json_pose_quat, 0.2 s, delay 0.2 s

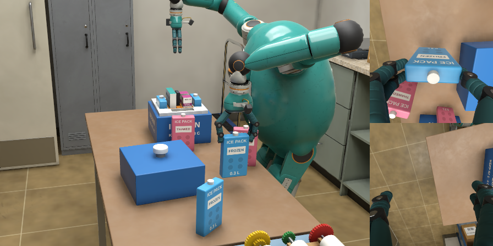R 371 -400 1097, 0 0 -100, 0 100 0, 126, tips 0 -75 146, 12 74 147, -12 74 147. L 270 452 973, 1 0 -100, 99 13 1, 79, tips 0 51 145, 12 -45 146, -12 -45 146. Base. Camera 597 1744 1504, -12 -93 -34, -99 12 1
{"right": {"position": [0.371, -0.400, 1.097], "rotation": [0.001, -0.001, -1.000, 0.001], "gripper": 0.126, "thumb": [0.000, -0.075, 0.146], "index": [0.012, 0.074, 0.147], "middle": [-0.012, 0.074, 0.147]}, "left": {"position": [0.270, 0.452, 0.973], "rotation": [0.002, 0.658, 0.753, 0.003], "gripper": 0.079, "thumb": [0.000, 0.051, 0.145], "index": [0.012, -0.045, 0.146], "middle": [-0.012, -0.045, 0.146]}, "base": [0.000, 0.000, 0.000]}

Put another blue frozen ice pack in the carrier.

{"right": {"position": [0.371, -0.400, 1.096]}, "left": {"position": [0.278, 0.423, 1.060], "rotation": [0.001, 0.662, 0.750, 0.000], "gripper": 0.064, "thumb": [0.000, 0.020, 0.141], "index": [0.012, -0.017, 0.142], "middle": [-0.012, -0.018, 0.142]}}
